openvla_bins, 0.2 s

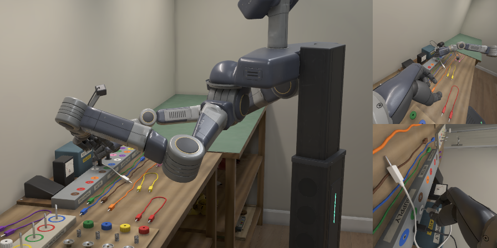R -327 127 2047, -71 57 41, -40 16 -90, 0, tips 16 38 124, 16 59 125, 7 45 62, -10 43 56, -22 42 50. L -225 61 1614, 58 58 57, 59 19 -79, 13, tips 15 -27 125, 15 -67 125, 6 -43 74, -10 -40 66, -21 -39 59. Base. Camera 681, 0 -97 -24

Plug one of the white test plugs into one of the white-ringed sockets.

128 128 130 128 128 128 0 128 128 128 128 128 128 128 128 128 128 128 128 128 128 128 128 128 128 128 128 128 35 128 128 128 128 128 128 128 128 128 128 128 128 128 128 128 128 128 128
